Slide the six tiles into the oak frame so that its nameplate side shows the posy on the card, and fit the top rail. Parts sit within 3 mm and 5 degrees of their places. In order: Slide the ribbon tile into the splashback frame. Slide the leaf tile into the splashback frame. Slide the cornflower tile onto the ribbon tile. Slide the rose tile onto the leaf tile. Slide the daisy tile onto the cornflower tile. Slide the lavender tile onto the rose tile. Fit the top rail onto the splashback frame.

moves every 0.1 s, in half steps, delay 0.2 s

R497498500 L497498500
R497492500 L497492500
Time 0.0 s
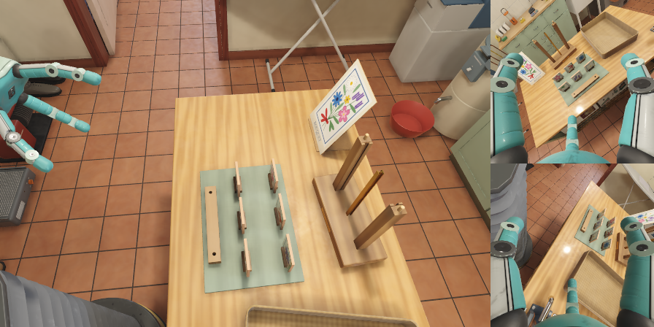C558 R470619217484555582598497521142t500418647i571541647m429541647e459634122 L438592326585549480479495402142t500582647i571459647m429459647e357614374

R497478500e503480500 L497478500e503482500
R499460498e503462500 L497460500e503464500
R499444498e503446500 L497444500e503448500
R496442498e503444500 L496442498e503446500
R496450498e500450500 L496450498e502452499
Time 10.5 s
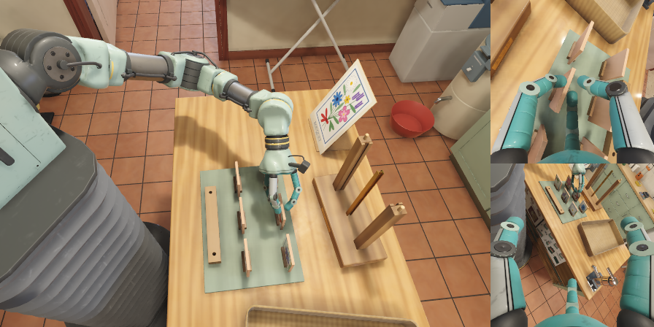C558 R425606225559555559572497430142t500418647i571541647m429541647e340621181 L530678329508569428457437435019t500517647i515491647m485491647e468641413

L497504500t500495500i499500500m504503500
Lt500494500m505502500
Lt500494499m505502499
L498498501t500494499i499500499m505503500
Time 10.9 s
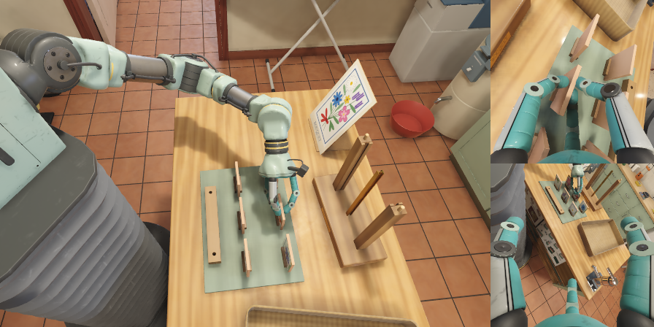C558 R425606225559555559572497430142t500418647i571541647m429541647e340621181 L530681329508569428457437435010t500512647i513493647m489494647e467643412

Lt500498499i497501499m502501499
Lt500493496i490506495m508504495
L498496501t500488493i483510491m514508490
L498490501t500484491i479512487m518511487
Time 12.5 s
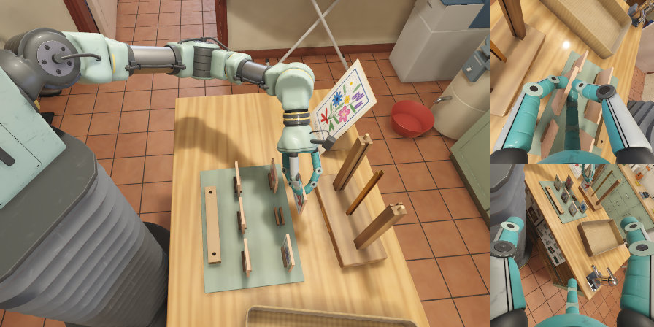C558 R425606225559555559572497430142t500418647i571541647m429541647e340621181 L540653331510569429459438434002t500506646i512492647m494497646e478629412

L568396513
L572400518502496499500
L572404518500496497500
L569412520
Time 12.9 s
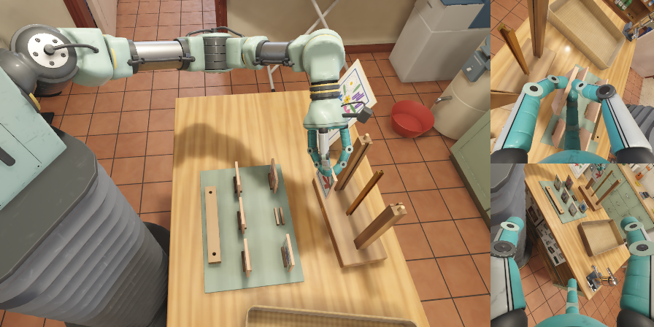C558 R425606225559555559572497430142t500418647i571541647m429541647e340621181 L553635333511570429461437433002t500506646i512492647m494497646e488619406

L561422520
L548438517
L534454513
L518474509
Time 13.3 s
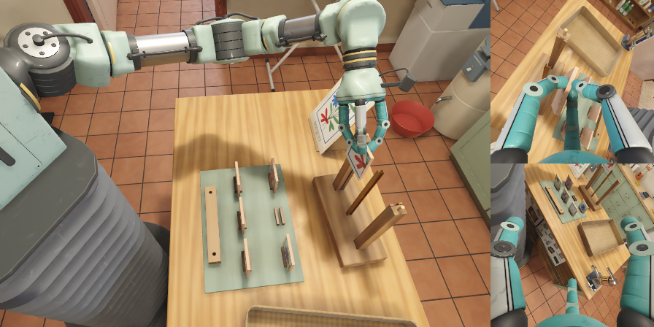C558 R425606225559555559572497430142t500418647i571541647m429541647e340621181 L566619336513569429461438432002t500506646i512492647m494497646e497606398

hold
hold
hold
L496496501500500500500
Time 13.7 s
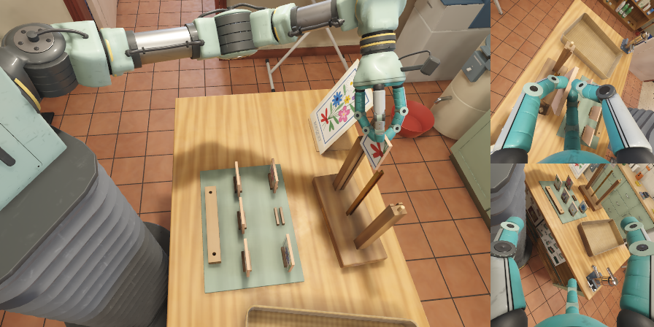C558 R425606225559555559572497430142t500418647i571541647m429541647e340621181 L571613338513569429461438432002t500506646i512492647m494497646e499599394

L498496501
L501494502503500497500
L506492500506500495500
L507490499508500494500
L507494502502500496500
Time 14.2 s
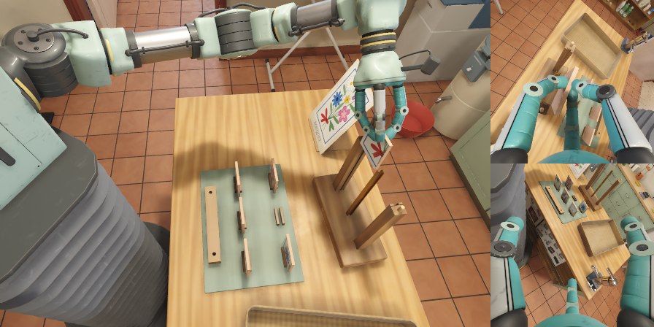C558 R425606225559555559572497430142t500418647i571541647m429541647e340621181 L571613338513570430461438432002t500506646i512492647m494497646e500599394

L507500505
L506506508494498500500
L507506505
L503508503496500498500
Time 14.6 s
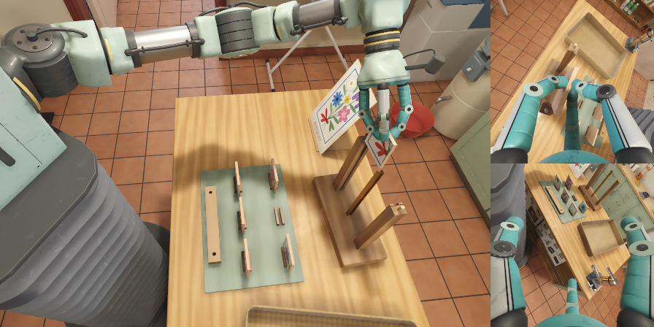C558 R425606225559555559572497430142t500418647i571541647m429541647e340621181 L573613338515571431460441430002t500506646i512492647m494497646e500597393

L500506500
L497508500
L497508503
L497506505
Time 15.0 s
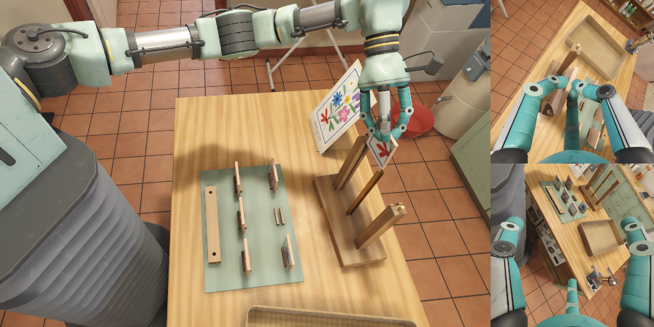C558 R425606225559555559572497430142t500418647i571541647m429541647e340621181 L574615339516569430459439432002t500506646i512492647m494497646e500599393

L495504507503500500500
L497504503506500500500
L496506498507500502500
L498508494507500502500
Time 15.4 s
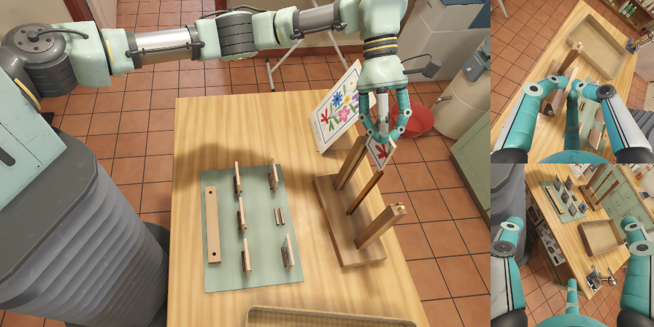C558 R425606225559555559572497430142t500418647i571541647m429541647e340621181 L574616339515569430459440431002t500506646i512492647m494497646e500599393

L498508494507500502500
L498508494507500499500
L496508495506500500500
L496510495
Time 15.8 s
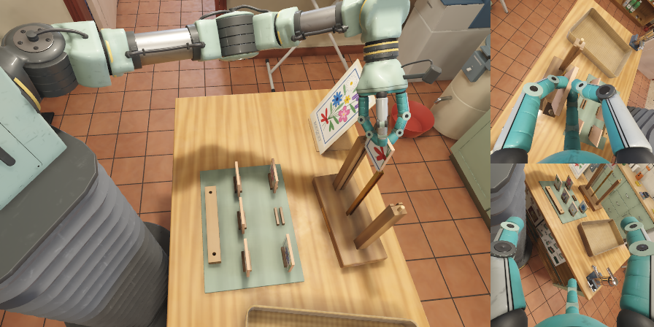C558 R425606225559555559572497430142t500418647i571541647m429541647e340621181 L575618339515573433460442429002t500506646i512492647m494497646e500599392

L497508497503500500500
L499506498
L497500500
hold
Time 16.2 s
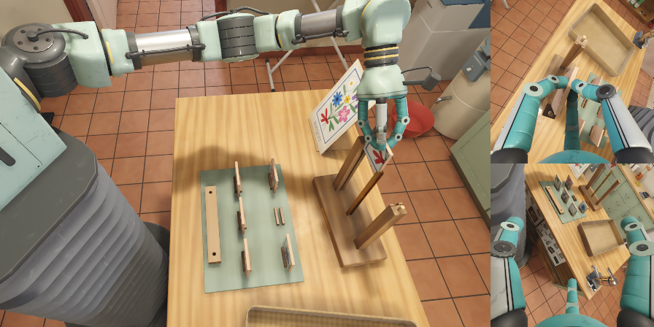C558 R425606225559555559572497430142t500418647i571541647m429541647e340621181 L575621338514574435460444427002t500506646i512492647m494497646e501599391

hold
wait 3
L494498500
hold
hold
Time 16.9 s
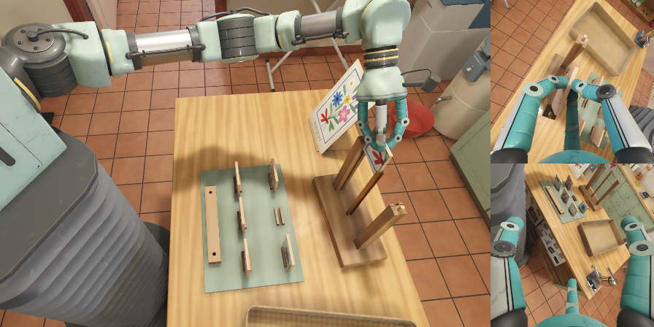C558 R425606225559555559572497430142t500418647i571541647m429541647e340621181 L575621338515575435460445427002t500506646i512492647m494497646e501599391

hold
L497506500503496497500t500488493i482511489m515509490
L497516500506492495500t500491495i486509492m511507493
L494526500511488491500t500493496i488507493m509505494e489534512
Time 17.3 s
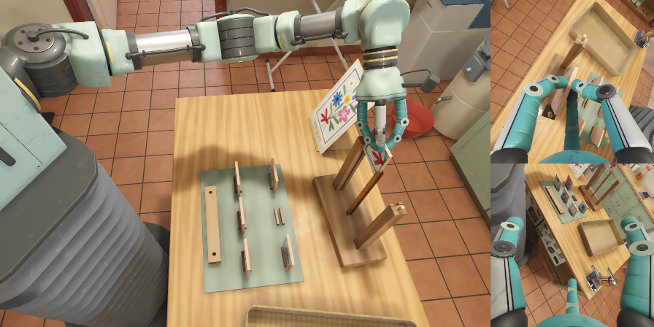C558 R425606225559555559572497430142t500418647i571541647m429541647e340621181 L574621338515575435460445427002t500506646i513492647m494497646e501600391

L494528500513486487500t500494497i490506495m507504496
L493532498518484485500t500495497i491505495m506503496
L495534497524484485500t500496498i492505496m505503497
L495538497529486488500
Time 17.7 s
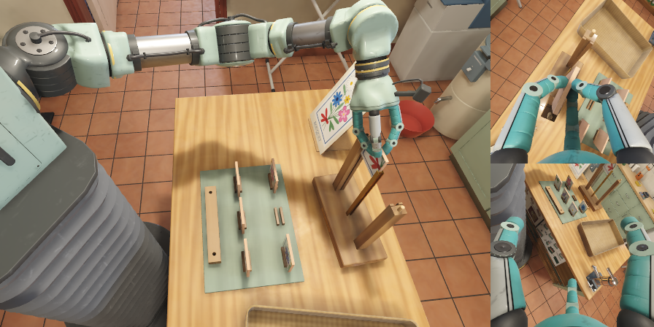C558 R425606225559555559572497430142t500418647i571541647m429541647e339621181 L574626338524578442463452420003t500506646i513492647m494496646e499605394

L496542495534490490500i493505496m504503497
L495546494538492492500t500497499m504502498
L495548494539492491500i493504497
L495550494541492489500m504502498
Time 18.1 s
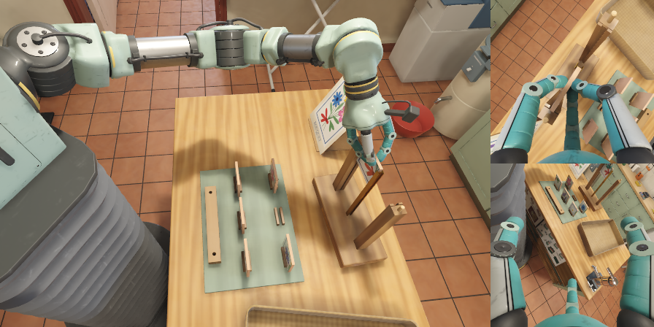C558 R425606225559555559572497430142t500418647i571541647m429541647e339621181 L574634337534585460467471410004t500506646i514492648m493496646e497608396

L493554495541494489500e511500475
L493560495542496491500e514490473
L495566494542496491500i493505496m504502498e516484469
L496572495536498493500e516488466
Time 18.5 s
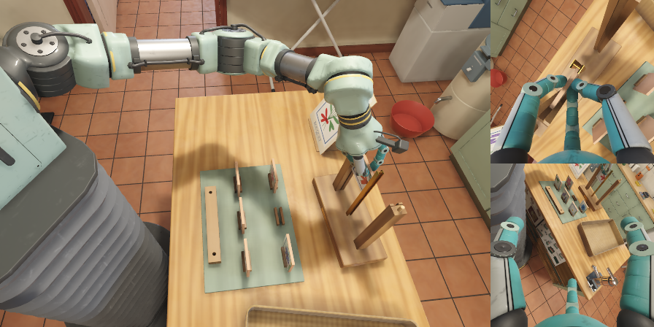C558 R425606225559555559572497430142t500418647i571541647m429541647e339621181 L574644337541590484470497405005t500507647i515491648m493496646e498608393

L496576498529500497500e513496466
L496578501520500499500e508502472
L496576501512500498500e509506474
L496570501506500498500e506510479
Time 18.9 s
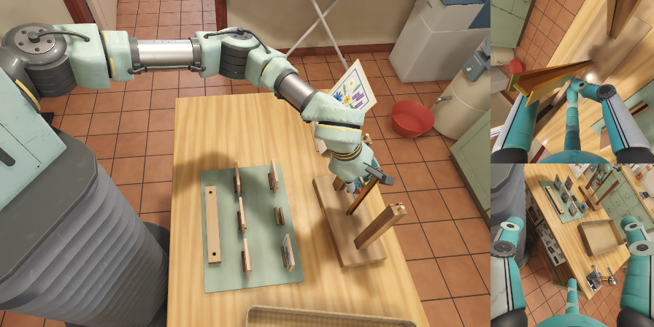C558 R425606225559555559572497430142t500418647i571541647m429541647e340621181 L574658337544590504471518406006t500507647i515490648m493496646e501606388

L496558501e503514485
L496540501
L496524501
L496512501
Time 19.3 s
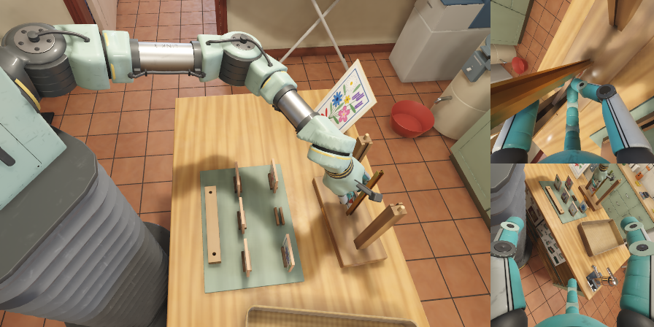C558 R425606225559555559572497430142t500418647i571541647m429541647e339621181 L574671337545589508471523407006t500507647i515491648m493496646e501607385

L497502500500500500500
hold
hold
Lt500497498i492505496m503501498
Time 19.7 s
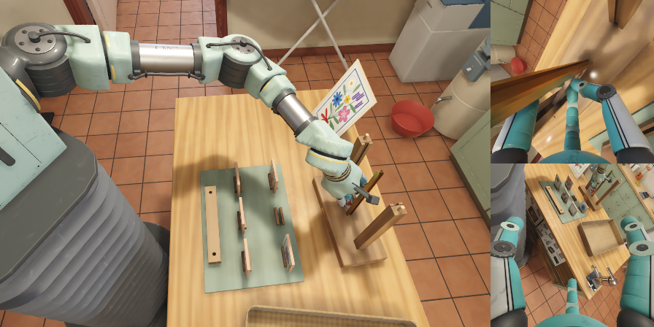C558 R425606225559555559572497430142t500418647i571541647m429541647e339621181 L574673337545589508471523407006t500507647i515490648m493496646e501609385

L497494500t500502499i495504497m500499499
L497492500t500509500i500501498m493496500
L496488501t500514500i503499498m489493500
L496480501t500513500i504499498m489494501
L497470503t500508500i503499499
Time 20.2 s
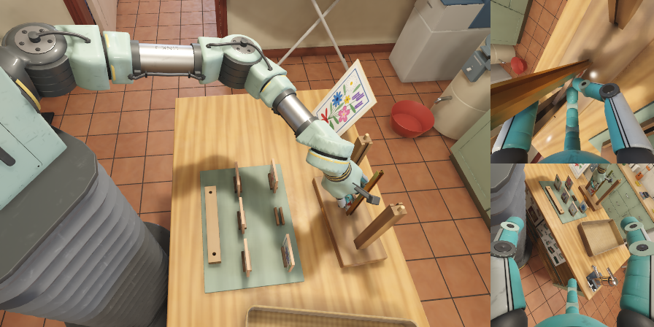C558 R425606225559555559572497430142t500418647i571541647m429541647e339621181 L574673337545589508471523407012t500512646i516490648m490495646e501609385

L498458501
L497448500
L491430502494502502500i500500501
L478416505488504505500i499500500
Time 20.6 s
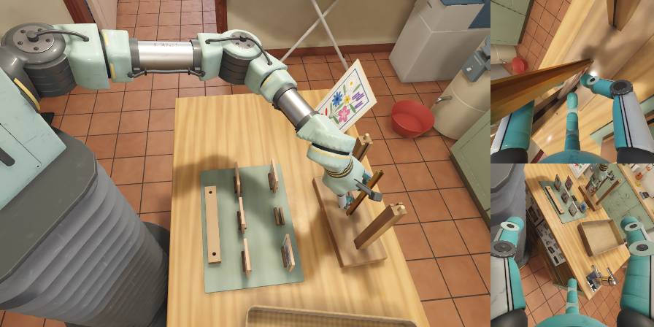C558 R425606225559555559572497430142t500418647i571541647m429541647e339621181 L574668337545589508471523407028t500522646i519489646m481490646e501607385

L450414508478506508500i499500500
L417426510471508512500
L389454514465510514500
L379478518462510516500
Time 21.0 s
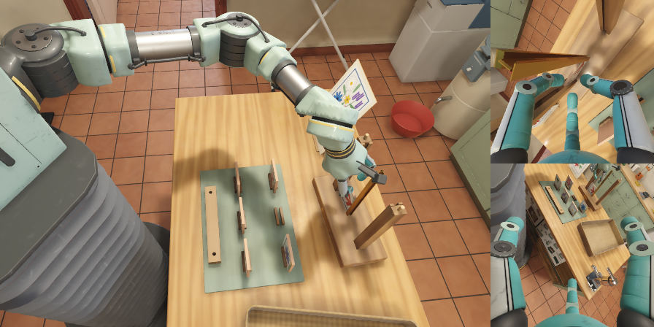C558 R425606225559555559572497430142t500418647i571541647m429541647e339621181 L568654337542591499468514406028t500522646i519489647m481489646e500600392

L379502523460510518500
L385510528457512518500
L389516536457512518500
L391516542457512518500
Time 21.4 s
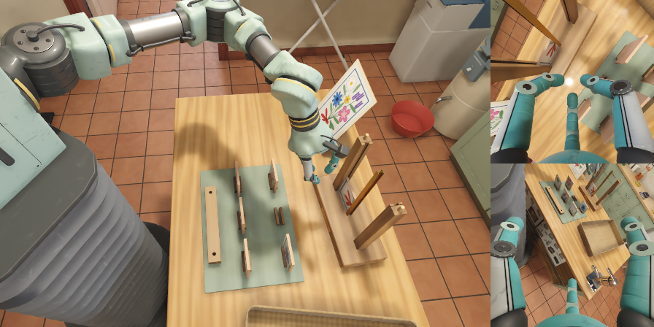C558 R425606225559555559572497430142t500418647i571541647m429541647e339621181 L547650339533591475462488408028t500522646i519489647m481490646e490599411

L391520547457512518500
L391526550459512516500
L389538548460512515500
L391550544463510515500
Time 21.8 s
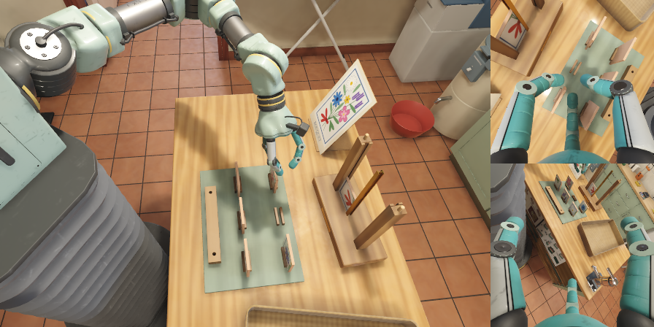C558 R425606225559555559572497430142t500418647i571541647m429541647e340621181 L527654346521584450458461418028t500522646i519489647m481489647e474596429

L402560538469508513500
L415562529476506509500
L436554520485504504500
L455542512
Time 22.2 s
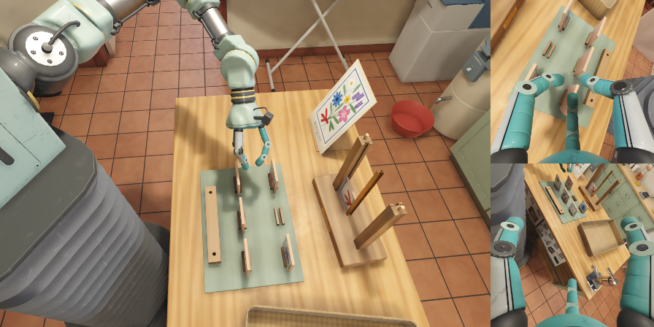C558 R425606225559555559572497430142t500418647i571541647m429541647e340621181 L506664354510572431457440432028t500522646i519489647m481489647e459586439

L475524508498500501500
hold
L496500501
hold
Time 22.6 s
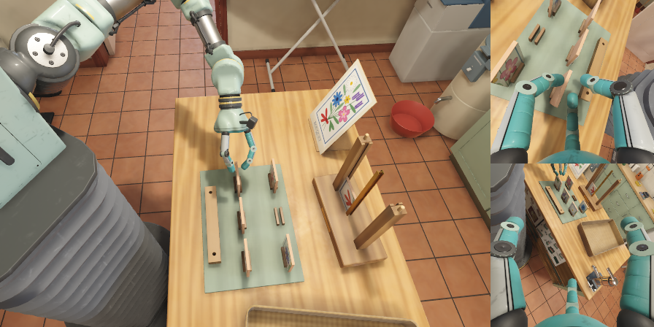C558 R425606225559555559572497430142t500418647i571541647m429541647e340621181 L500670355509570429457438434028t500522646i519489647m481489647e458586440

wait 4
L500498500
hold
hold
hold
L497518500t500496500i496502500m504502500
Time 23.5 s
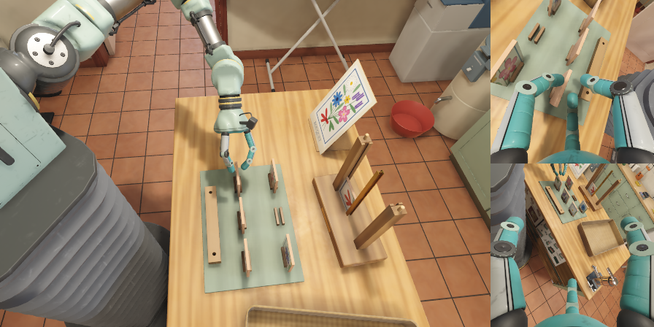C558 R425606225559555559572497430142t500418647i571541647m429541647e340621181 L500670355508570429458438434028t500522646i519489647m481489647e458587440

L497536500i496503500
L496550501t500496500i496503500m504502500
L497546503t500496500i495503500m505502500
L498536501t500496500i495503500m504502500
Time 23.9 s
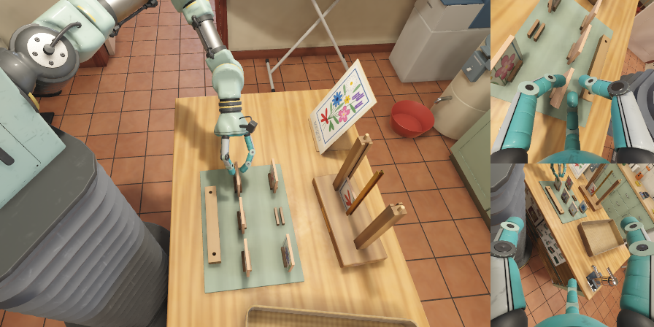C558 R425606225559555559572497430142t500418647i571541647m429541647e340621181 L500676355508570429458438434021t500519646i516491647m484491647e460590439

L498524501t500496500i495503500m504502500
L497512500t500496500i495503500m505503500
Lt500495500i499500499
Lt500495500m500499500
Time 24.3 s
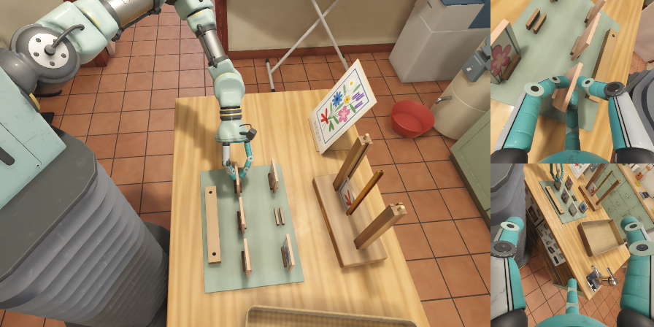C558 R425606225559555559572497430142t500418647i571541647m429541647e340621181 L500681355508570429458438434012t500515646i512493647m488493647e462592438

Lt500495500
Lt500494499
Lt500494500
Lt500498499i497501499m502501499
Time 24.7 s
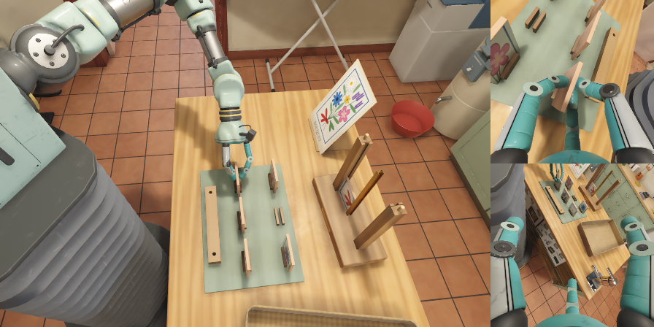C558 R425606225559555559572497430142t500418647i571541647m429541647e340621181 L500681355508570429458438434010t500510647i513493647m489493647e462593437

Lt500494496i490505495m509506495
Lt500489492i483509490m515509490
L498496501t500485491i479512487m517510488
L498492501t500487492m515508490
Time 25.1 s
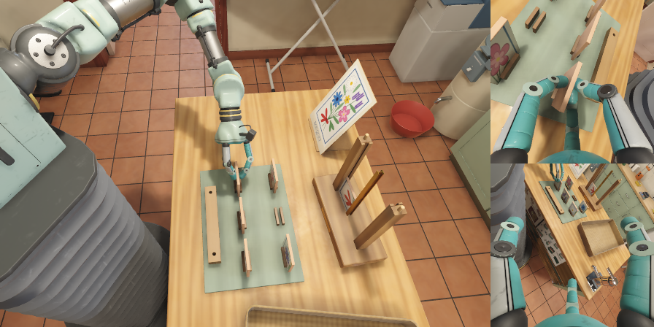C558 R425606225559555559572497430142t500418647i571541647m429541647e340621181 L500681355508570429458438434004t500507646i513493647m493496644e462593437

L498484501i481512488
L498474501t500488493
L500462500
L513448494
